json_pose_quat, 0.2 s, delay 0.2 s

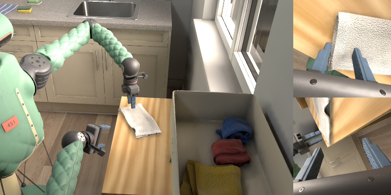R 457 139 62, 19 84 -51, -11 -49 -86, 74. L 473 439 36, 5 -6 -100, 64 -77 7, 40. Camera 897 -750 933, -23 79 -56, 96 30 3
{"right": {"position": [0.457, 0.139, 0.062], "rotation": [0.494, -0.862, 0.097, -0.056], "gripper": 0.074}, "left": {"position": [0.473, 0.439, 0.036], "rotation": [0.034, 0.940, 0.339, 0.013], "gripper": 0.040}}

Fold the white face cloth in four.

{"left": {"position": [0.474, 0.441, 0.016], "rotation": [0.035, 0.939, 0.343, 0.012]}}
